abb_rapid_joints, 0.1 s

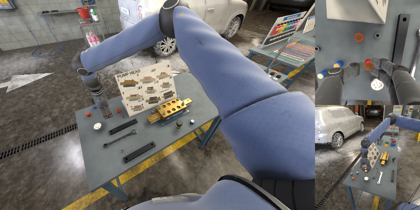R joints 103 2 -115 92 -65 12 -16, 723 168 69, 0 0 -100, -96 -28 0, 14, tips 0 -18 176, 15 19 178, -15 18 178. Torso joints 719. Base. Head -15 46. Camera 136 -22 696, 67 -18 -72, -26 -97 0
MoveAbsJ [102.8,1.8,-114.7,91.8,-65.3,11.7,-16.3], vmax, fine, tool0;
g_MoveTo 14.0;
Set_thumb [0.0,-18.1,175.9];
Set_index [15.2,18.6,177.8];
Set_middle [-15.2,18.2,177.5];
Set_torso [719.4];
Set_base [0.0,0.0,0.0];
Set_head [-14.9,46.1];

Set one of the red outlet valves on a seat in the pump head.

MoveAbsJ [104.5,4.3,-114.2,94.4,-65.9,12.4,-16.3], vmax, fine, tool0;
g_MoveTo 0.2;
Set_thumb [0.0,-5.2,171.0];
Set_index [15.2,7.8,173.9];
Set_middle [-15.2,8.4,173.8];
